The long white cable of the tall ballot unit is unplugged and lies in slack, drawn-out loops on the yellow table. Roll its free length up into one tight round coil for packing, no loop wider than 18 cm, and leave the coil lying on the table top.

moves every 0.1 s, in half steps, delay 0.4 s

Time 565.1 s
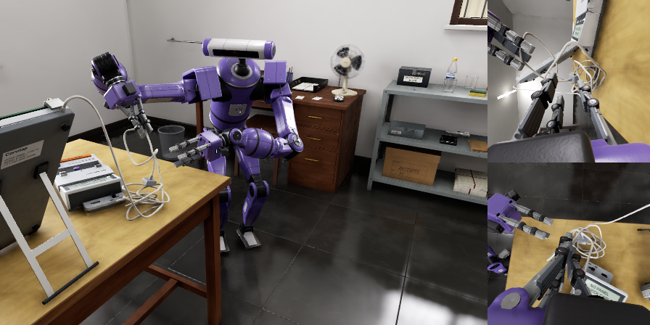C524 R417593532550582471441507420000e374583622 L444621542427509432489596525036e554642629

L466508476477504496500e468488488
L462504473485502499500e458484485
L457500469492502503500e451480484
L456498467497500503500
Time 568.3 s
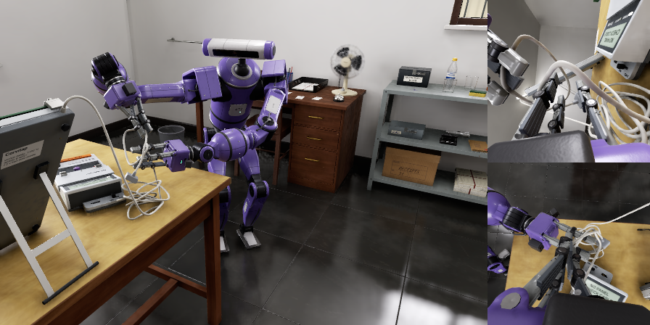C524 R417593532550582471441507420000e374583622 L415614519423486438472595514032e523617617

R519488523504494492500
R523488528504494492500
R524486530504494492500
R524486530505494492500
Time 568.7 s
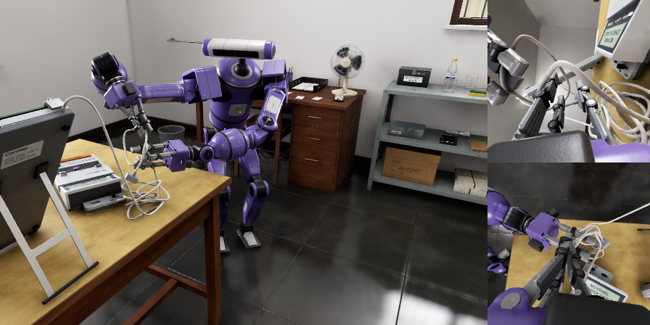C524 R417593532550582471441507420000e374583622 L415614519423487438472595514032e523617617

R523486528504494492500
R515492518502494495500
hold
hold
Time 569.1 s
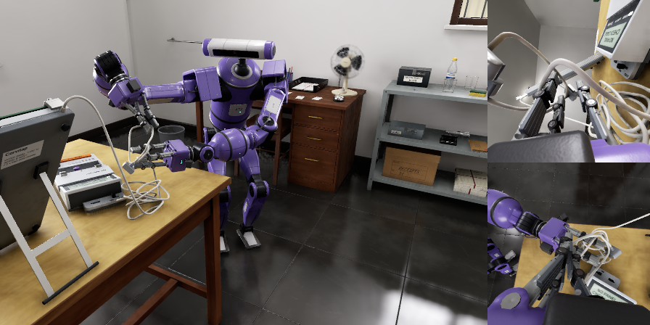C524 R421590538555580475445512418000e374585623 L415614519423486438472595514032e523617617

hold
hold
R488502490501502502500
R473506480500506504500
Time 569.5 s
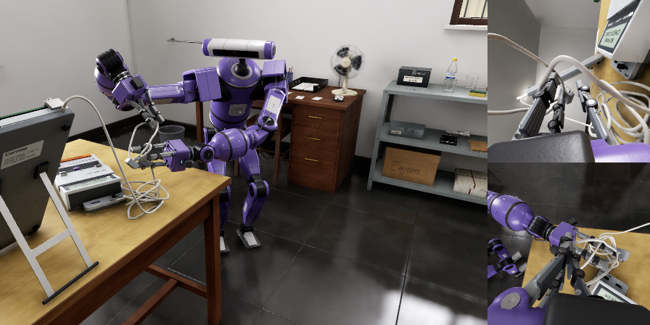C524 R424588541559578478448516416000e373587624 L415614519423486438472595514032e523617616

R466508476498506507500
R466508476498506507500
R466506478500508504500
R463510480503512503500
